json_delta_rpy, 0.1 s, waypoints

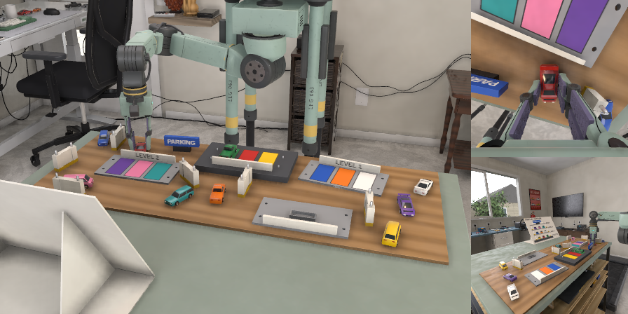R 528 -282 30, 0 0 -100, 37 -93 0, 30. Base. Camera 1725 356 646, -86 -26 -45, -28 96 -1

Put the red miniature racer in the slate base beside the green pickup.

{"arm": {"position": {"x": 0.0, "y": 0.0, "z": 10.0}, "rotation": {"roll": 0.0, "pitch": 0.4, "yaw": -0.6}, "grip": 0.20}, "base": {"forward": 0.0, "left": -0.3, "turn_left": 0.0}}
